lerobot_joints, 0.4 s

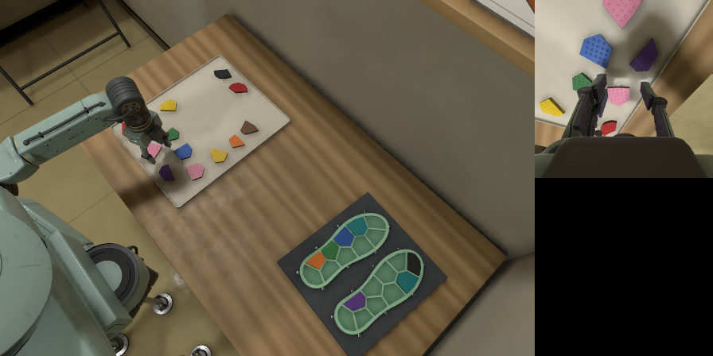R joints -113 101 74 122 -109 -98 53, 475 295 60, 0 -1 -100, -91 -42 0, 54. Torso joints 568. Base. Camera 393 -278 962, 27 30 -91, 75 -66 0
{"j1.pos": -112.9, "j2.pos": 101.2, "j3.pos": 73.5, "j4.pos": 121.8, "j5.pos": -108.6, "j6.pos": -97.7, "j7.pos": 53.2, "grip.pos": 45, "t1.pos": 568.3, "forward.pos": 0.0, "left.pos": 0.0, "turn_left.pos": 0.0}

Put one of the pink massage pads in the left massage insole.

{"j1.pos": -114.5, "j2.pos": 100.6, "j3.pos": 76.3, "j4.pos": 118.1, "j5.pos": -105.7, "j6.pos": -97.0, "j7.pos": 52.0, "grip.pos": 45, "t1.pos": 567.5, "forward.pos": -0.2, "left.pos": 0.1, "turn_left.pos": 0.0}
